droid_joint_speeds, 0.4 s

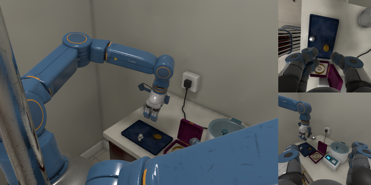R joints 54 29 10 141 93 67 -96, 395 -209 263, 75 66 -7, 66 -75 1, 115, tips 0 -72 116, 15 70 117, -15 70 117. L joints 27 70 61 93 93 -86 72, 520 112 148, 3 17 -99, 98 21 6, 26, tips 0 25 116, 15 -24 117, -15 -24 117. Torso joints 292. Camera -118 -349 716, 65 56 -52, 65 -76 1

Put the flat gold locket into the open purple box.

[0.00, 0.00, 0.00, 0.00, 0.00, 0.00, 0.00, 0.00, 0.000, 0.000, 0.000, 0.000, 0.000, 0.000, 0.000, 0.000, 0.000, -0.14, 0.33, -0.18, -0.42, -0.02, 0.13, -0.01, 0.77, 0.000, 0.000, 0.000, 0.000, 0.000, 0.000, 0.000, 0.000, 0.000, 0.000]
